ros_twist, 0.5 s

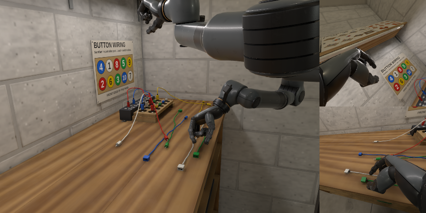R 345 133 903, -12 65 -75, 99 1 -16, 12, tips 17 27 124, 25 66 125, 6 44 75, -13 40 67. L 543 121 1290, 70 -42 -58, -49 30 -82, 12, tips 16 -27 124, 25 -66 125, 6 -44 75, -13 -40 67. Base. Camera 151 841 1226, 42 -87 -27, -90 -43 -2

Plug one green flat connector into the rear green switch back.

right_twist: {linear: {x: 0.005, y: 0.057, z: -0.049}, angular: {x: 0.00, y: 0.00, z: -0.12}}
right_gripper: {position: 0.012}
right_thumb: {thumb_x: 0.000, thumb_y: 0.000, thumb_z: 0.000}
right_index: {index_x: 0.000, index_y: 0.000, index_z: 0.000}
right_middle: {middle_x: 0.000, middle_y: 0.000, middle_z: 0.000}
right_ring: {ring_x: 0.000, ring_y: 0.000, ring_z: 0.000}
left_twist: {linear: {x: 0.000, y: 0.000, z: 0.000}, angular: {x: 0.00, y: 0.00, z: 0.00}}
left_gripper: {position: 0.012}
left_thumb: {thumb_x: 0.000, thumb_y: 0.000, thumb_z: 0.000}
left_index: {index_x: 0.000, index_y: 0.000, index_z: 0.000}
left_middle: {middle_x: 0.000, middle_y: 0.000, middle_z: 0.000}
left_ring: {ring_x: 0.000, ring_y: 0.000, ring_z: 0.000}
cmd_vel: {linear: {x: 0.000, y: 0.000}, angular: {z: 0.000}}
